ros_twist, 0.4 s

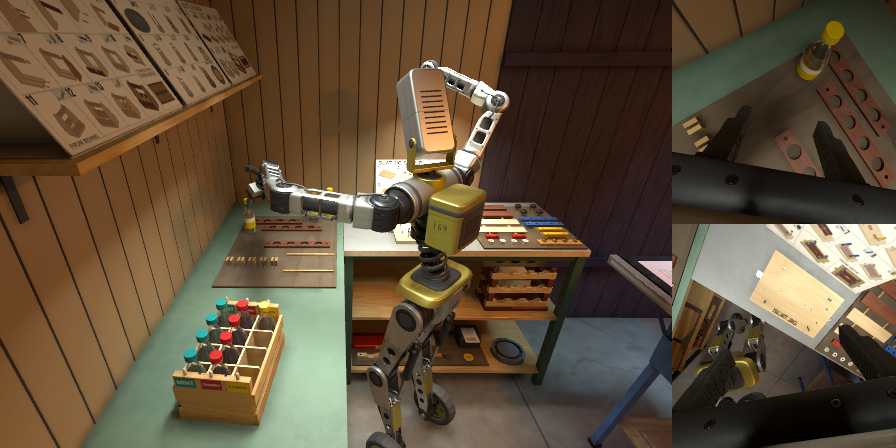R 300 -357 507, 0 0 -100, 0 -100 0, 110. L 679 240 219, 56 -1 -83, 0 -100 1, 66. Base. Camera -533 998 826, 63 -63 -45, -71 -70 0

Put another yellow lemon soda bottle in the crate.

right_twist: {linear: {x: 0.000, y: 0.000, z: 0.000}, angular: {x: 0.00, y: 0.00, z: 0.00}}
right_gripper: {position: 0.110}
left_twist: {linear: {x: 0.001, y: 0.000, z: -0.002}, angular: {x: 0.00, y: 0.00, z: 0.00}}
left_gripper: {position: 0.066}
cmd_vel: {linear: {x: 0.000, y: 0.000}, angular: {z: -0.574}}
